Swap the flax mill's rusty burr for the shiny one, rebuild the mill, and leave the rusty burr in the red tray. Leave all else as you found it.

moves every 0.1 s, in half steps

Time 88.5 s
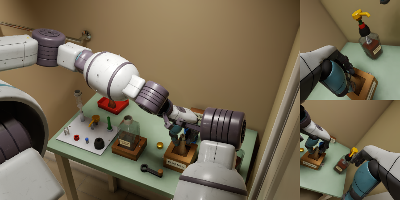C538 R552665395500600500556500583119t521486652i530630654m506630655e506672283 L532696444500600500413500451025t521465653i534421654m509417654e410630493

Lt500507501i500491501m500495500
Lt500503500m500499500
L498500499
L498498499t500501500i500499500m500499500
L500484500t500504500i500497500m500496500
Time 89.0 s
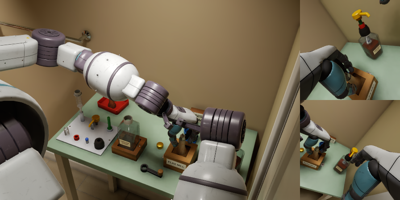C538 R552665395500600500556500583119t521486652i530630654m506630655e506672283 L532696444500600500413500451036t521470653i534414655m509414654e410630493

L502464501t500502500i500499500m500498500
L502438501500498500500t500504500i500496500m500496500e505464507
L502424505500494500500t501506500i500494500m500494500e507456508
L511430526500486500500t501510500i500490500m500491500e511460506
L523450554499478502500t500511500i500489500m500489500e513472501
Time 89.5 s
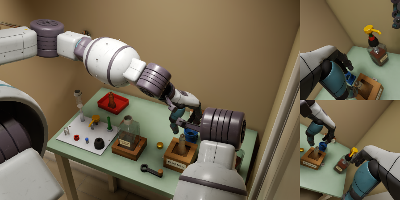C538 R552665395500600500556500583119t521486652i530630654m506630655e506672283 L533680448501600500417500445055t522479653i534405655m509404654e411622495

L534474576499476502500t500512500i500489500m500489500e514484496
L539492586502476501500t500509500i500491500m500491500e514492492
L538516585502474501500e517502486
L535532577501472498500e520512481
L526558560501472498500e520528477
